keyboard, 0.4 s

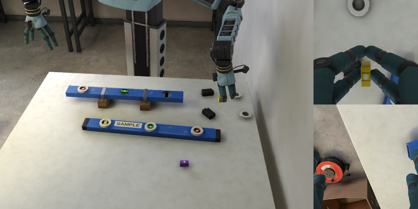R -515 692 1280, 0 100 0, 92 0 -40, 112, tips 19 -66 131, 19 66 131, -19 66 131, -19 -66 131. L 285 802 1030, 21 98 1, 6 0 -100, 0, tips 18 6 130, 19 -7 130, -19 -13 131, -19 13 131. Base. Camera 929, 0 63 77, 100 0 0

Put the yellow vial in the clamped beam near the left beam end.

B -6 -22 2.8
